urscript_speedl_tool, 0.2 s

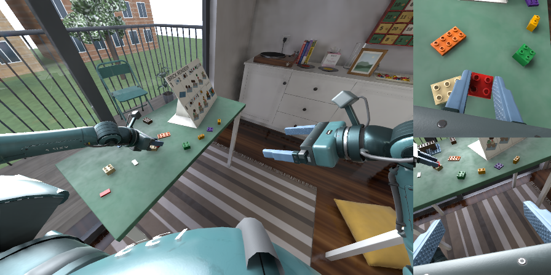R 199 256 271, -54 56 62, 73 -5 68, 110. L -218 420 442, 40 71 58, 83 -1 -56, 31. Base. Camera 483, 0 67 75, 100 0 0

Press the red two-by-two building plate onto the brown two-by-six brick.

speedl(in_tool([0.000, 0.000, 0.000, 0.00, 0.00, 0.00]), a=5) # right
rq_move(0) # right
speedl(in_tool([-0.010, -0.210, -0.066, 0.00, 0.00, 0.00]), a=5) # left
rq_move(255) # left
set_base([0.000, 0.000, 0.00])
